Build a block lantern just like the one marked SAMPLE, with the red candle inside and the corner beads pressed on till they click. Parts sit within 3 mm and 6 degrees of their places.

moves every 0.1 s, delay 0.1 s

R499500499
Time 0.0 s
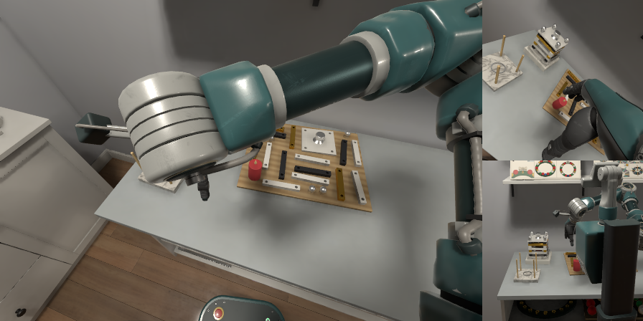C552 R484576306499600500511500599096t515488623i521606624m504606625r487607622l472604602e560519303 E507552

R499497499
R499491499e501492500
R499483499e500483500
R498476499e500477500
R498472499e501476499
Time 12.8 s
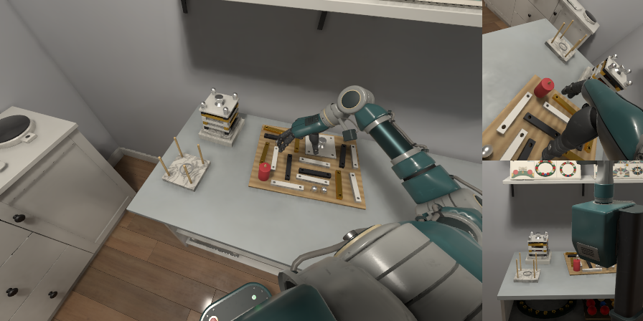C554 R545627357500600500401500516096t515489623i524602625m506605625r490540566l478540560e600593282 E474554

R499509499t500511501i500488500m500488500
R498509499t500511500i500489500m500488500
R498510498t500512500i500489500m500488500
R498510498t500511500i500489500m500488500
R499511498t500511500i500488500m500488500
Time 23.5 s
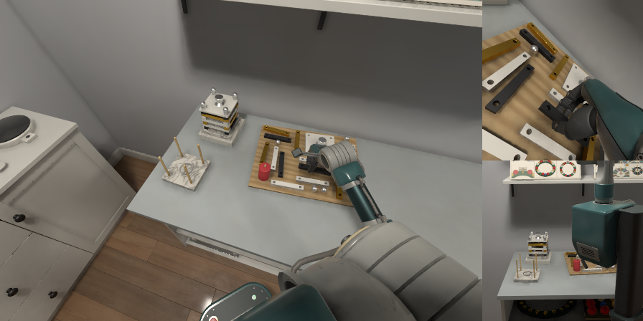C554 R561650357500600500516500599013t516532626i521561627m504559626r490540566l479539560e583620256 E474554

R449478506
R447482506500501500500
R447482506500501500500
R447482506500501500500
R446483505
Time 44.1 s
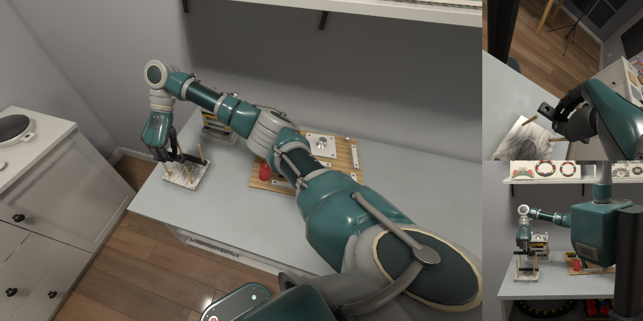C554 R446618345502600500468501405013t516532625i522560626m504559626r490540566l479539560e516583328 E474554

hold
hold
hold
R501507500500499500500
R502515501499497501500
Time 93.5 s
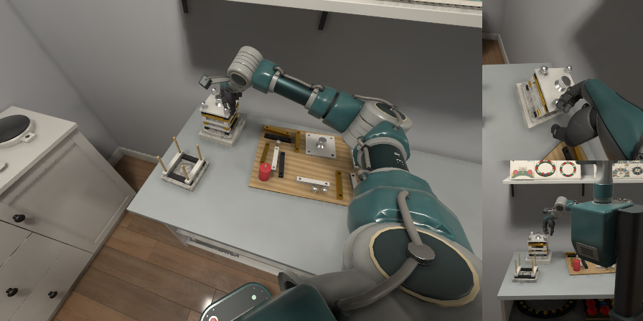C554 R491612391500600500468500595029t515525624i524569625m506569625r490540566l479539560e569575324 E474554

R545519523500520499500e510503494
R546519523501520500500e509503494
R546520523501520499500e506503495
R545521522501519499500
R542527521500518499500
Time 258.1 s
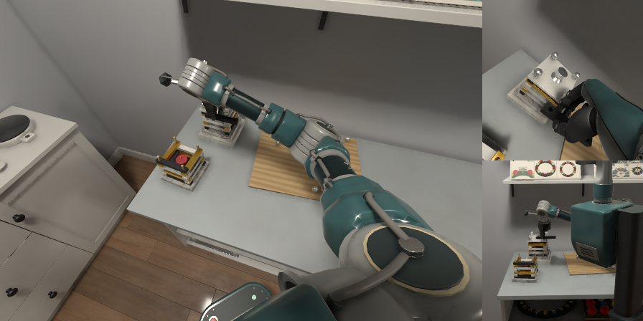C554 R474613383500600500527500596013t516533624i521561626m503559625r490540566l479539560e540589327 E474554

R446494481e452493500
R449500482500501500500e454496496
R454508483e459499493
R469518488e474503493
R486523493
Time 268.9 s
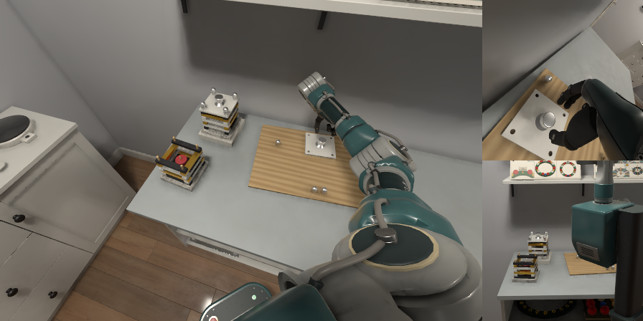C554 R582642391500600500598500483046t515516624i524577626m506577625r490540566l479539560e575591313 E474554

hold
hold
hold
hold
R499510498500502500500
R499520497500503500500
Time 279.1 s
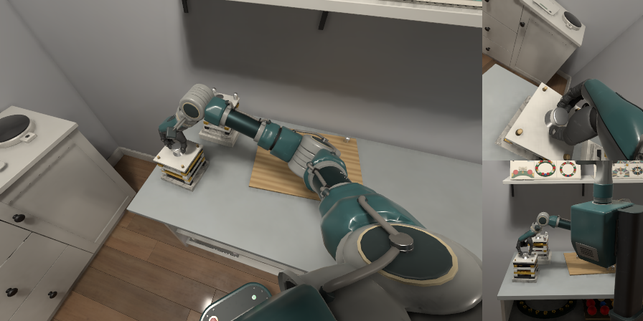C554 R445626360497600496408499538033t517521626i520571627m505569626r490540566l479539560e542597322 E474554

Rt499496499i502505499m501508500
Ri502501500m501502500
Rt499500500
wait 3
R502492500e502493504
R505478501
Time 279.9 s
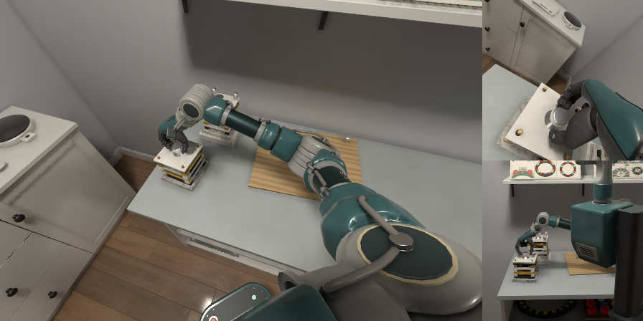C554 R445626360497600496408499538045t515517625i523577626m506576625r490540566l479539560e542597322 E474554

R518475506501500499500
R536487512
R550501517501499499500
R555509518501498499500
R554512518
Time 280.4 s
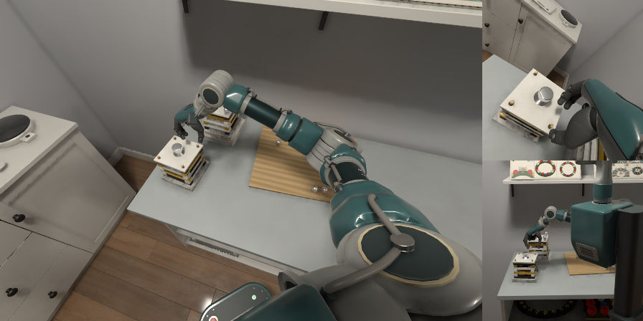C554 R461620365498600497407499537045t515517625i523577626m506576625r490540566l479539560e553593323 E474554

R553513518501499499500
R553514518502499499500
R553515518502499499500
R554516517501499499500
R554516517500499499500
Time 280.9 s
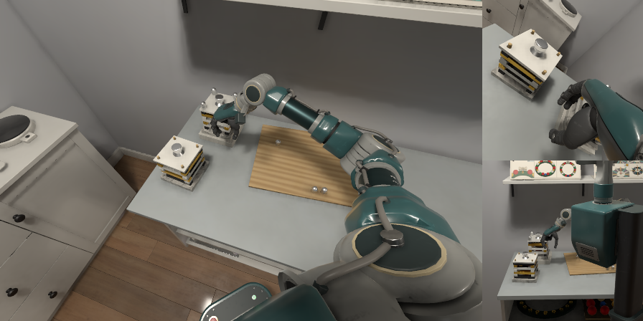C554 R488627375499600500406500535045t515517625i523577626m506576625r490540566l479539560e571590316 E474554

R553517517500498499500
R552519517
R552519517
R553519517500499499500
R553519517
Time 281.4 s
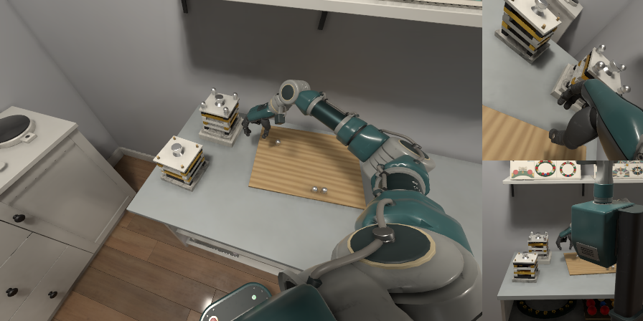C554 R515637385500600500406500533045t515517625i523577626m506576625r490540566l479539560e581588311 E474554

R551519517500499500500
R542522513500499500500
R527525508
R512522502500499499500
hold
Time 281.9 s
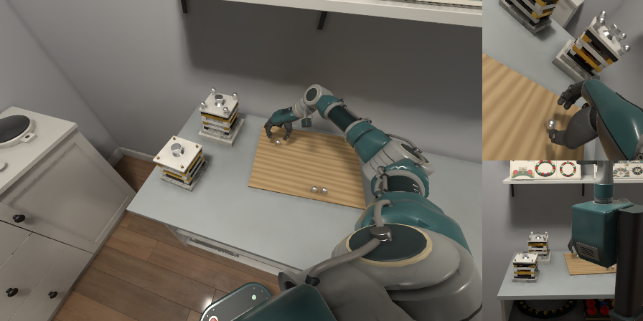C554 R536648392499600500405499531045t515517625i523577626m506576625r490540566l479539560e581590309 E474554

R500501498
hold
hold
R500508500
R500517500
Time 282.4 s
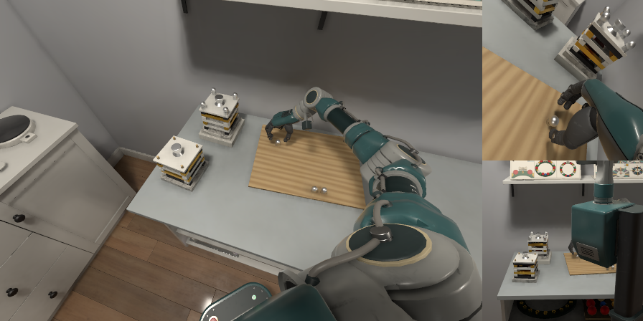C554 R537650392500600500405500531045t515517625i523577626m506576625r490540566l479539560e581590310 E474554

R500520499e491506503
R500515499
R500508499
hold
R500499498
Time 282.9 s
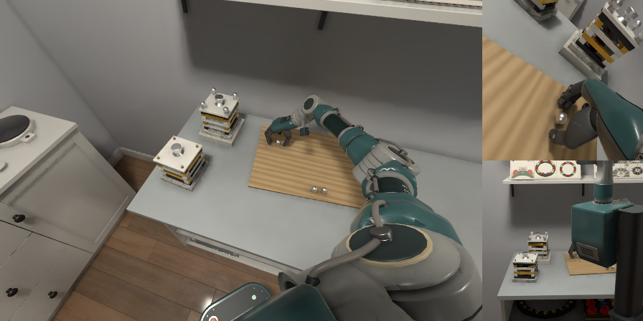C554 R537658393500600500405500531045t515517625i523577626m506576625r490540566l479539560e578593310 E474554

hold
Rt501509500i498493500m498492500
Rt502520500i499493501m497492502
Ri499493501m498492502
Ri499492501m499491501
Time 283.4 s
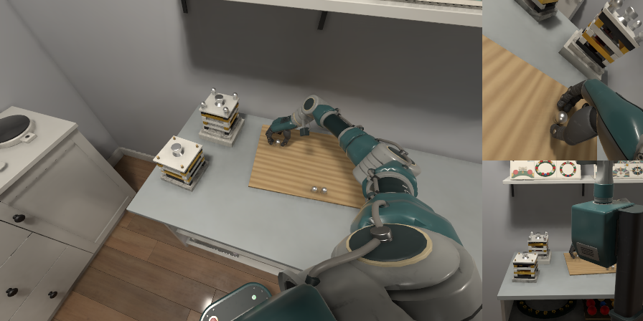C554 R537658393500600500405500531027t517529625i522571626m504570626r490540566l479539560e578593310 E474554

Ri499491500m500489499
Ri499489499m500489499
Ri499490498m501491498
Rt499502499i499486496m501489497
Rt499506497i499484494m501490496
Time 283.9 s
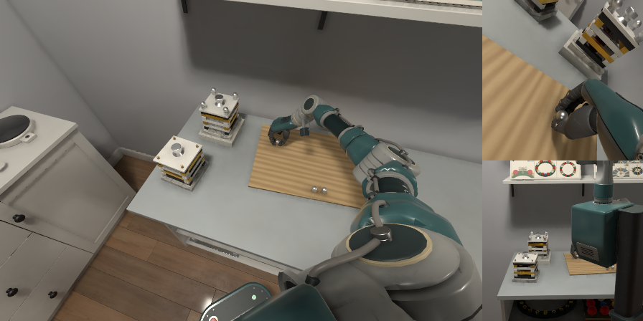C554 R537658393500600500405500531011t517533626i521560627m504558627r490540566l479539560e578593310 E474554

Rt498509496i499484494
Rt499515495i499487494
Rt499522493i499490495
Rt500529491i500493497
R499497498
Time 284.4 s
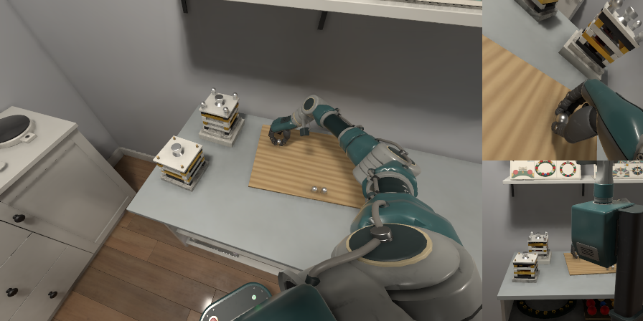C554 R537658393500600500405500531009t516530625i521555624m504554626r490540566l479539560e578593310 E474554

R497484498
R493470497i499499500
R480462493501501500500i498497499m501490495
R465462488t499521492i497494498m501489495
R454468483500501500500t499519493i498489497m501487494
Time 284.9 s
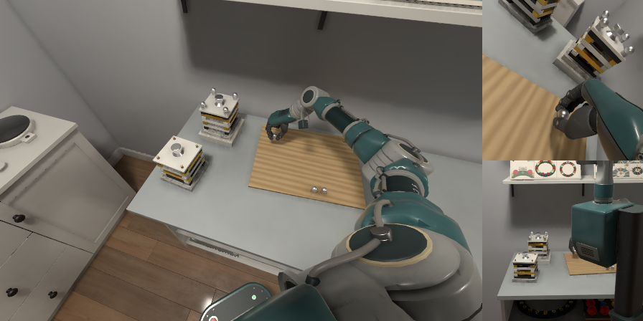C554 R531646391500600501405500532008t517538624i521563627m504559628r490540566l479539560e581590310 E474554

R449473482500502500500t498518493i499488497
R448478481500502501500e494498506
R447478481500502501500
R447478481
R446479480500501501500
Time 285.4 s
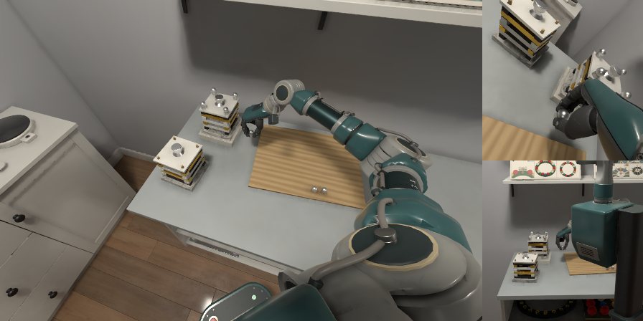C554 R506634382500600500406500534008t516537624i520562627m504559627r490540566l479539560e580588312 E474554

R447480480500502501500
R447481480
R446481481500501500500
R446483480500501500500
R446483480500502500500
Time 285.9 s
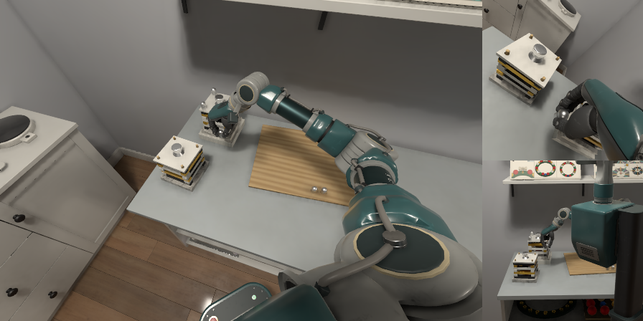C554 R479624373500600500407500537008t516537624i520562627m504559627r490540566l479539560e568590318 E474554

R449485480
R460493484501501501500
R473503489501501501500
R487506494
hold
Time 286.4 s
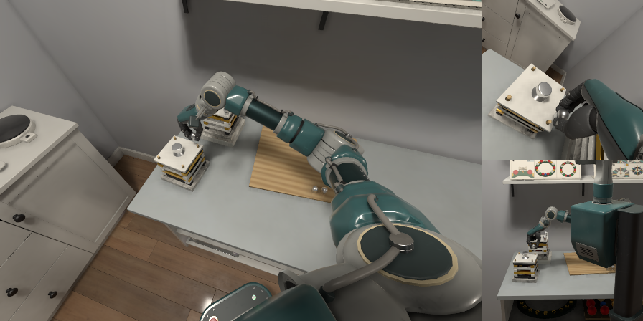C554 R459621366500600500408500539008t516537624i520562627m504559627r490540566l479539560e554593322 E474554

hold
hold
R503504497
R506509496
R506512496
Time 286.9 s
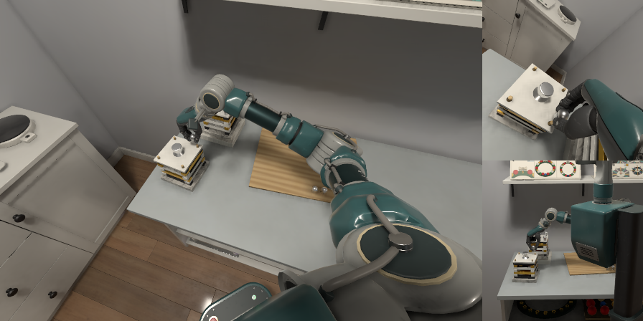C554 R459623365499600500408500539008t516537624i520562627m504559627r490540566l479539560e553594322 E474554

R503511498
R501509498
R500506499
R499504498
R500504498
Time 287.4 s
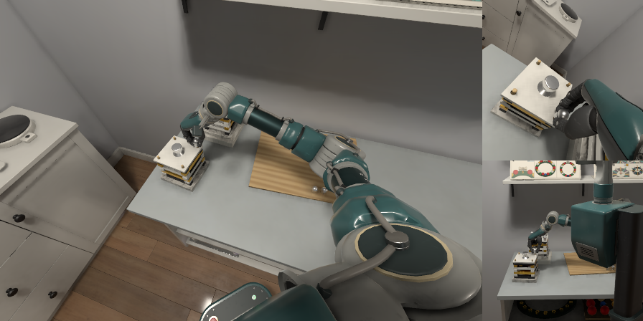C554 R460627365499600500408499539008t516537624i520562627m504559627r490540566l479539560e555596320 E474554

R500504498
R500504498499500499500
hold
hold
R500500498t498514495i500492498m501490496
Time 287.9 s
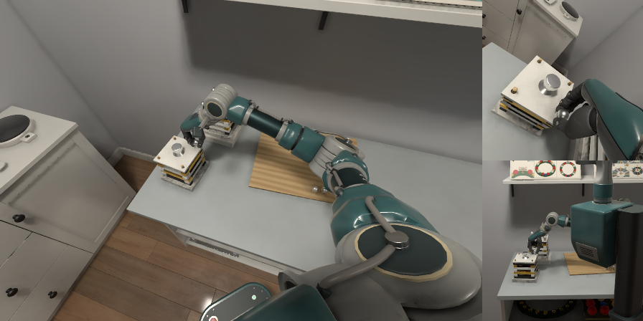C554 R460629365500600500408500539008t516537624i520562627m504559627r490540566l479539560e555596320 E474554

R500501498t499505499i500497500m500496499
Rt500499500i500501500m500501500
Rt500499500i499501500
Rt500499499i499502499m500502499
Rt500498499i499502499m500502499
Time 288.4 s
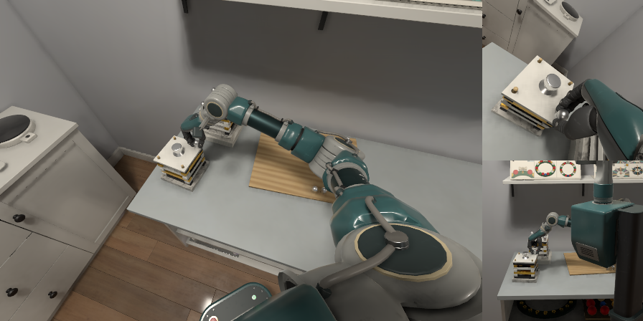C554 R461629365500600500408500539012t516535625i520563627m504561628r490540566l479539560e555596320 E474554

R499496498t500495499i500505499m500506499e501495503
R499490499t499489500i502509499m501511499
R498484500t499488500i503509499m502512498
R495483501i503505499m502507499
R489484504i502501499m501501499
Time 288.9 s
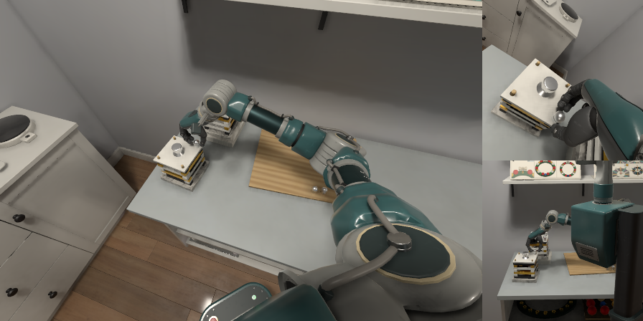C554 R460625365500600499408500539034t515524624i522573626m505573625r490540566l479539560e555594321 E474554

R485487506t500499500i501499500
R486494505
R489499504
R494503501
R498504500501500500500
